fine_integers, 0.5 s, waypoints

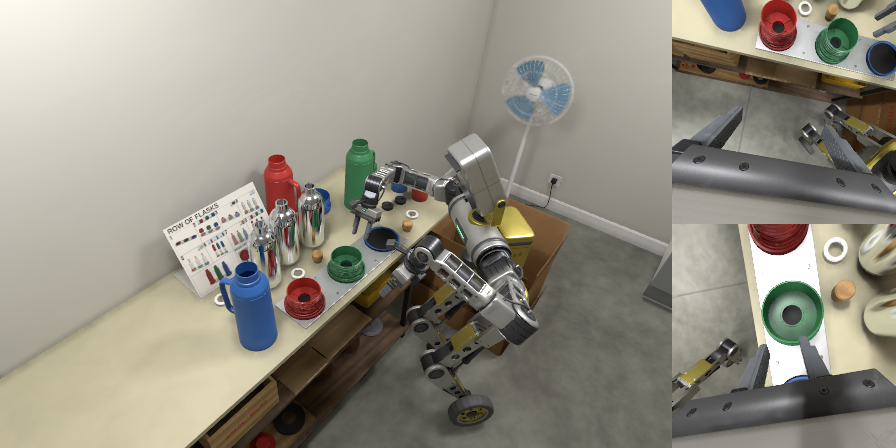R 440 -160 956, 25 25 -94, 71 -71 0, 42. L 405 245 1111, 27 -32 -91, -77 -64 0, 110. Base. Camera 696 1131 2106, -9 -76 -64, -99 12 0
44023,-16016,95579,-27372,-11346,-5023,4198,40510,24475,111140,26279,-12262,5803,11000,0,0,0

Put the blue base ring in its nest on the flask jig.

46359,-25912,99317,-29897,-3041,-7266,4198,40523,24491,111160,26284,-12262,5801,11000,0,1,3
